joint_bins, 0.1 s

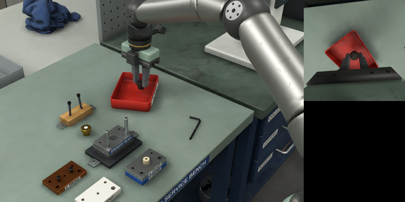R joints 35 65 36 54 -35 69 -93, 692 -231 48, 0 0 -100, -100 0 0, 27. Torso joints 570. Camera -35 583 741, 53 -63 -58, -77 -64 0

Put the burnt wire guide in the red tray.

127 129 128 127 128 127 128 35 128
